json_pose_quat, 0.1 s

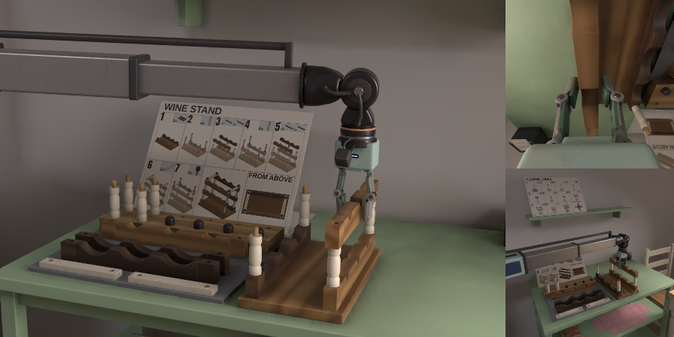R 1066 170 949, 0 0 -100, -100 1 0, 37. Camera 1332 -1122 1336, -33 92 -23, 94 34 1
{"arm": {"position": [1.066, 0.170, 0.949], "rotation": [0.001, -0.704, 0.710, -0.001], "gripper": 0.037}}

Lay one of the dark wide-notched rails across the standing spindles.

{"arm": {"position": [1.065, 0.169, 0.964], "rotation": [0.001, -0.705, 0.709, -0.001]}}
